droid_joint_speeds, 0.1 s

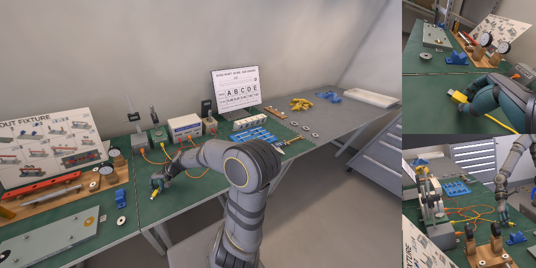R joints 49 13 60 130 52 30 -70, 388 172 15, -22 26 -94, 75 67 1, 18, tips 13 25 105, 20 53 106, 6 57 105. Torso joints 431. Base. Camera 17 123 595, 71 -33 -63, -42 -91 0

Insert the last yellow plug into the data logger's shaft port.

[0.00, 0.00, 0.00, 0.00, 0.00, 0.00, 0.00, 0.84, -0.001, -0.043, 0.001, 0.002, 0.039, 0.003, 0.000, 0.000, 0.000, 0.000, 0.000, 0.000, 0.00]
